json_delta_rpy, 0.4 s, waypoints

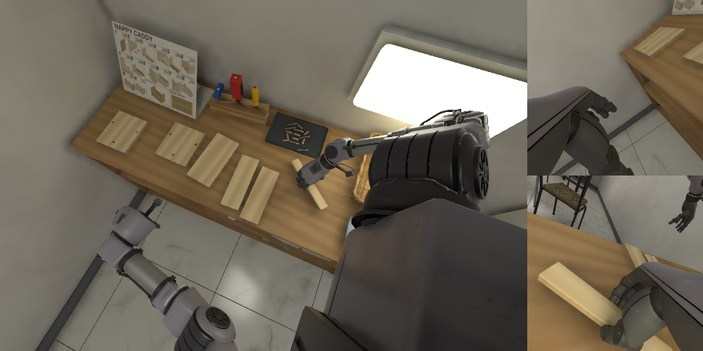R 125 -408 815, 0 0 -100, 62 79 0, 30, tips 15 24 124, 22 69 125, 5 68 125, -13 68 122, -32 65 109. L 622 -20 922, 0 0 -100, -100 0 0, 96, tips 15 12 123, 26 -105 124, 5 -106 125, -16 -106 122, -40 -102 103. Base. Head -67 69. Camera 182 -51 1717, 14 -33 -93, -92 -39 0

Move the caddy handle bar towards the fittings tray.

{"right": {"position": {"x": -17.4, "y": -34.9, "z": 1.2}, "rotation": {"roll": 0.4, "pitch": -0.1, "yaw": 17.4}, "grip": 0.16, "thumb": {"thumb_x": 1.3, "thumb_y": 21.3, "thumb_z": -5.9}, "index": {"index_x": -0.9, "index_y": -9.9, "index_z": -2.6}, "middle": {"middle_x": 0.0, "middle_y": -6.8, "middle_z": -2.1}, "ring": {"ring_x": 0.0, "ring_y": -2.4, "ring_z": -0.7}, "little": {"little_x": 0.3, "little_y": 0.8, "little_z": 0.0}}, "left": {"position": {"x": -0.1, "y": 0.4, "z": -0.1}}}
